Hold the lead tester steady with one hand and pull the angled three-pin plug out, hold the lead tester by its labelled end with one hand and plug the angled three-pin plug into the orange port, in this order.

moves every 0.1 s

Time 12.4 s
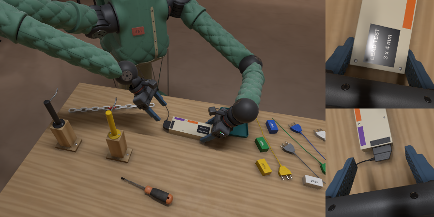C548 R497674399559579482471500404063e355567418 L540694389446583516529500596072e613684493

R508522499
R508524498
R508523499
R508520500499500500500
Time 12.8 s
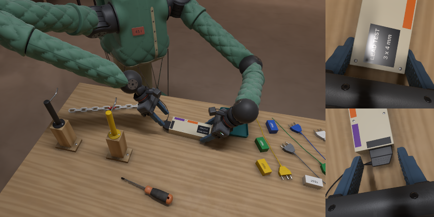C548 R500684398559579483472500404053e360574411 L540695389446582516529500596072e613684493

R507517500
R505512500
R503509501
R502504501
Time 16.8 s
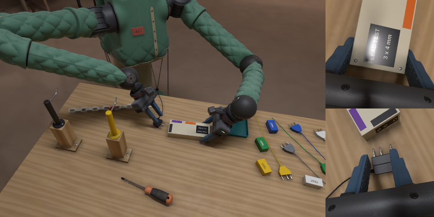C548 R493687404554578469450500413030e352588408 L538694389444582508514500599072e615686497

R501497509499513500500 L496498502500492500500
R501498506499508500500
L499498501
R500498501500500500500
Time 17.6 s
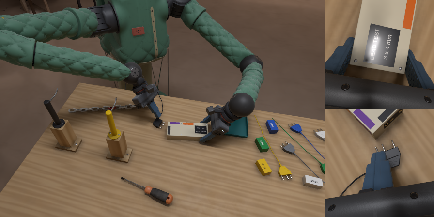C548 R493687406550578463440500420000e354589406 L537694389444582504507500600072e615687498

R498502495500491500540
R498503495500491501540
R499502497500492501537
R499501498500494500500
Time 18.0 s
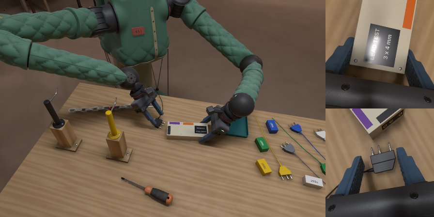C548 R493689403554578469450500413050e351588408 L537694389444582504507500600072e615687498

hold
hold
hold
R501503502500500501496
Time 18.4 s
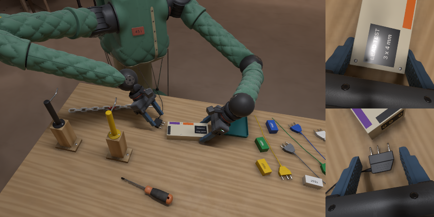C548 R492689403555578471454500411058e350588409 L537694389444582504507500600072e615687498

R501507502
R500509501
R500508501500499500500
R500505502
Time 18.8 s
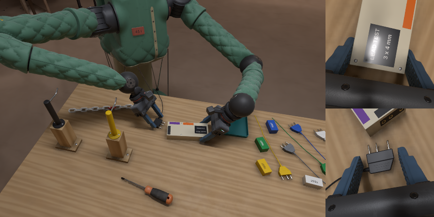C548 R492693403555579472454500411054e351590407 L537694389443582504507500600072e615687498

R500502502
hold
hold
R501499501500500500460
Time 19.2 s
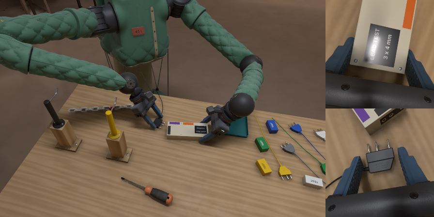C548 R492694403555579472455500411054e351591407 L537694389444582504507500600072e615687498

R501499501500500500460
R500498501500500500460
R500498501500500500490
R500498501500500500490
R501499501500500500490
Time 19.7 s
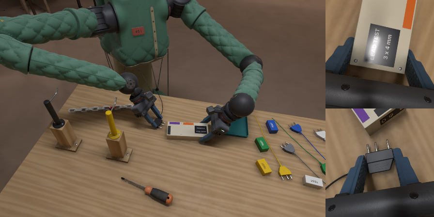C548 R492694403555579472455500411040e351591407 L537694389444582504507500600072e615687498

hold
hold
R500498502
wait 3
R498495501499501500500 L498499502500497500500
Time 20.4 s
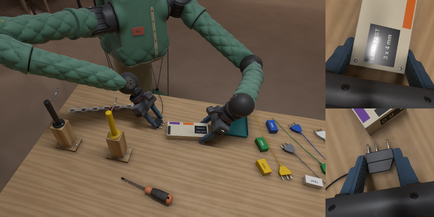C548 R492694403555579472455500411040e351591407 L537694389444582504507500600072e615687498

R495492502499502500500 L496499503500494500500
R494490503500505500500 L494499505500492500500
R494490504500507500500 L493499505500491500500
R496492505500510501500 L491499505500489500500
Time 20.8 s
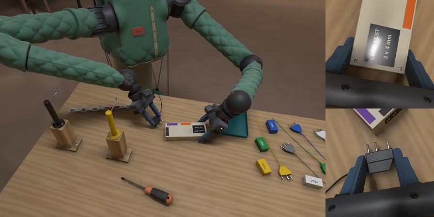C548 R490690403553579468449500414040e349591408 L535695390443582498496500600072e616689500

R499494506500512501500 L490499505500488500500
R503497507499514500500e524492490 L490499505500489500500
R505498507499514500500e533483491 L491499505500490500500
R507498506499514500500e536484490 L491499504500491500500
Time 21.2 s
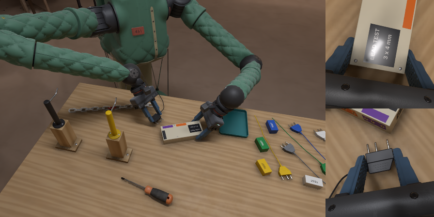C548 R490689406546579459434500425040e356587406 L531695392444582488480500598072e618691503

R509499505500515500500e536493487 L490498505500491500500
R512500504500515500500 L489498504500491500500
R513501503500514500500 L489498504500491500500
R513501502500513500500 L488499503500491500500
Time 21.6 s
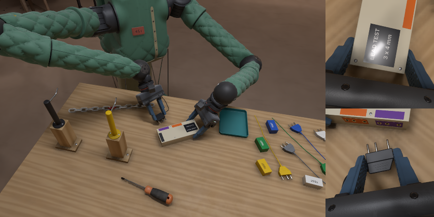C548 R495690407537579450420500440040e370584401 L526695393446582481467500594072e618692504

R512501500499512500500 L487498503500491500500
R509501496499509500500 L487498503500492500500
R507500492500507500500 L487499502500493500500
R502499490 L488499502500494500500
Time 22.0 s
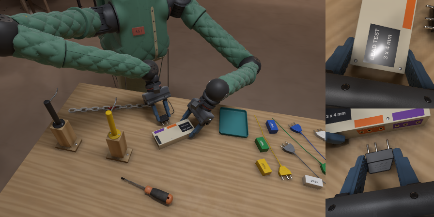C548 R499691405530578446413499451040e380584399 L522695394449582476457500590072e617693504

R499499492500500500500 L491500502500496500500
R498499495
hold
hold
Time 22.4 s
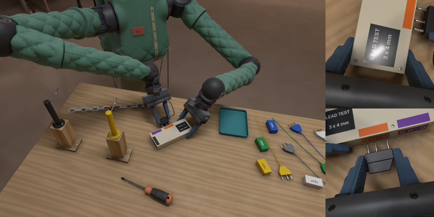C548 R498691402529579446412500452040e379584399 L519695394450582473453500588072e616694503

R501498501
R501498501
R502498500
R503499499
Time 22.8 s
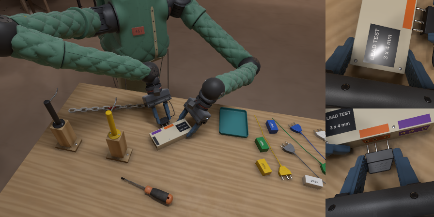C548 R499691402529579445412500452040e379584399 L519695394450582473453500588072e616694503

R504499496 L500500501
R504499495 L500500502501501500500
R505498494
R505498494 L499500503501502500500
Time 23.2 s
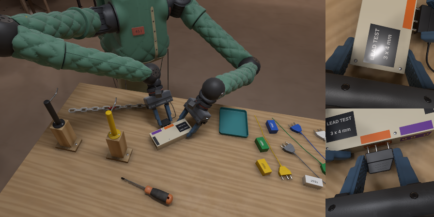C548 R500691400529579446412500452040e380584399 L519695394450582473453500588072e616693503

R505498493499500499500 L498500504501503501500
R505499493498501499500 L497500505501504501500
R505499493 L497500506501505501500
R505499492498500499500
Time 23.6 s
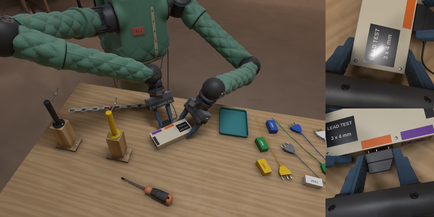C548 R501691398529579446412500453040e381584398 L519695394450582473453500588072e616693503

R505499492 L496500507501506501500
R504499494
R503498496 L497500505501504501500
R501498498499500500500 L498500503501502500500
R500498501 L498500502500501500500
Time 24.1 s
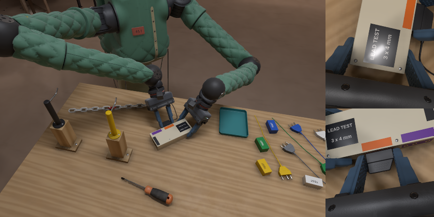C548 R502691397529579446412500453040e381584399 L519695394450582473453500588072e616693503

R499498503500500500500 L499500500500499500500
R499498504 L500500500
hold
hold
R501498502
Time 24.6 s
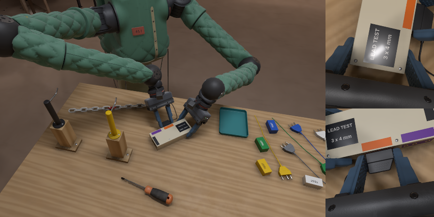C548 R501691398529579446412500453040e381584399 L518695394450582473453500588072e616693503

R501498502500500500513 L501500501500500500514
hold
L500500501
hold
R500497501 L500497501
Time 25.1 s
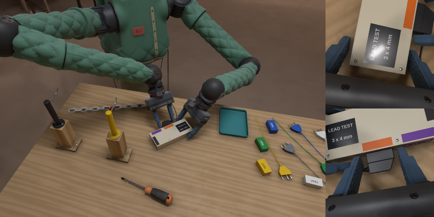C548 R502691398529579446412500453053e381584399 L518695394450582473453500588086e616694503

R499491503 L503490502
R498483507 L505482503
R496475511 L507474505
R494471513500500501521 L508470506500500500514
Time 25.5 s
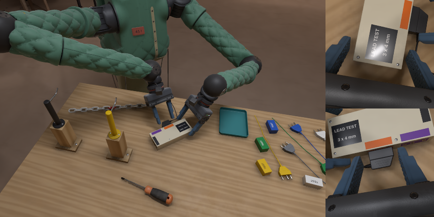C548 R501685400529579446412500453053e378580401 L520689394450582473453500588086e617691503

R493469515 L509466506
R493470516500500500500 L509465506
R494475514 L508472505
R495480512 L506478504
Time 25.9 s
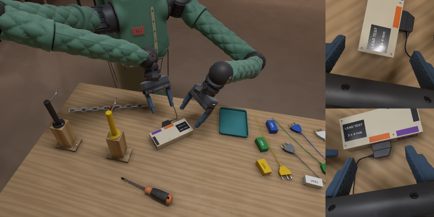C548 R498674405529579446412500453074e373573406 L524676396450582473453500588100e620684502

R497490507 L503487503
R499495503
R500499501
hold
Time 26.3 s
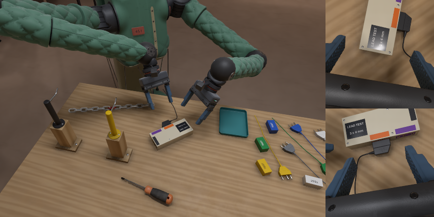C548 R497671407529579446412500453074e372572407 L524673397450582473453500588100e620682501

hold
hold
hold
hold
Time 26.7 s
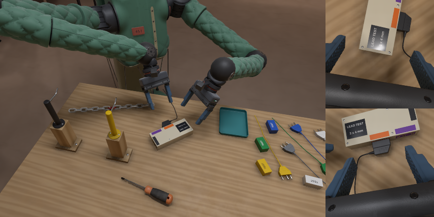C548 R497671407529579446412500453074e372572407 L524673397450582473453500588100e620682501

hold
hold
hold
hold
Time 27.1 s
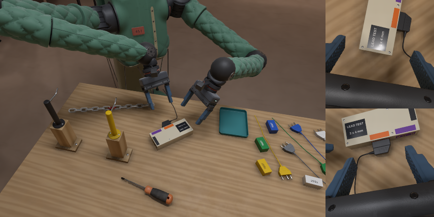C548 R497671407529579446412500453074e372572407 L524674397450582473453500588100e620682501

done
